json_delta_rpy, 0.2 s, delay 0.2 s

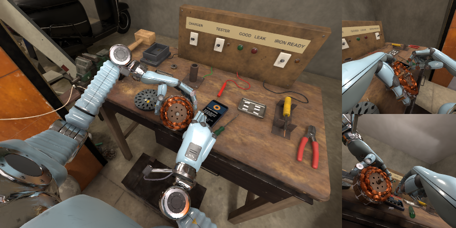R 465 124 819, 73 27 -63, 67 -8 74, 0, tips 18 82 126, 18 97 127, 6 70 81, -10 64 58, -22 63 51. L 483 206 823, -44 -37 -82, -67 74 3, 108, tips 16 -21 126, 26 -155 127, 7 -150 129, -11 -147 122, -27 -149 106. Camera 155 39 1224, 56 32 -76, 50 -87 0

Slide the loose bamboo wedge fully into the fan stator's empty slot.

{"right": {"position": {"x": 0.8, "y": 1.1, "z": -1.1}}, "left": {"grip": 0.93}}
